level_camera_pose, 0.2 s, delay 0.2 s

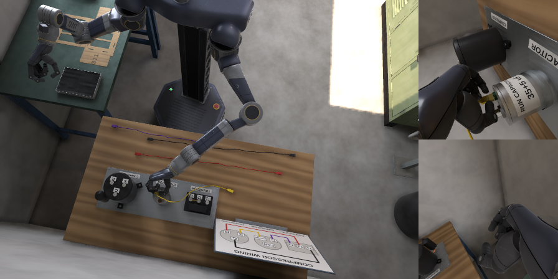R -572 1015 573, 34 64 -68, -89 0 -45, 13, tips 17 27 107, 18 67 108, 6 44 74, -10 40 66, -21 39 59. L -168 1256 169, -18 45 -87, 97 -6 -23, 7, tips 17 -31 106, 18 -63 108, 6 -43 74, -10 -41 66, -22 -40 59. Base. Camera 1360, 5 95 32, 100 -5 0
R357754393534564432411500455013t500500500i500500500m500500500r500500500l500500500 L458814292482545413597494477007t500500500i500500500m500500500r500500500l500500500 B500500500

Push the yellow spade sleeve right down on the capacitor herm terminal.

R357754393534565432411500455013 L459808291480545413597500478007m500499500l501501501
